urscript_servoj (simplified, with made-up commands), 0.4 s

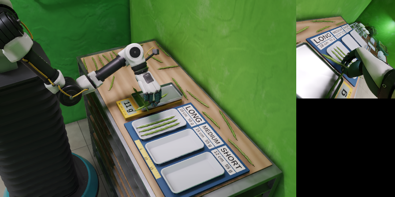R joints 23 8 90 -30 -103 70, 474 -382 98, 0 1 -100, 15 -99 -1, 7, tips 15 36 124, 24 58 125, 6 58 125, -9 40 63, -21 40 57. Torso joints 428. Base. Camera -47 -1241 966, 38 66 -65, 86 -50 0
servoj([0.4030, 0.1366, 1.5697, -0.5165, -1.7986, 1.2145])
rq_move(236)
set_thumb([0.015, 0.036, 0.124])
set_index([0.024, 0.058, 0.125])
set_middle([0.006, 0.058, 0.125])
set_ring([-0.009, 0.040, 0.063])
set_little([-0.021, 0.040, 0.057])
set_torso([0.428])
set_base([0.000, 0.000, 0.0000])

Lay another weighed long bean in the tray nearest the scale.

servoj([0.4276, 0.1411, 1.4091, -0.5379, -1.8241, 1.4684])
rq_move(255)
set_thumb([0.015, 0.039, 0.123])
set_index([0.024, 0.057, 0.125])
set_middle([0.006, 0.056, 0.124])
set_ring([-0.010, 0.040, 0.064])
set_base([0.000, 0.000, -0.0002])
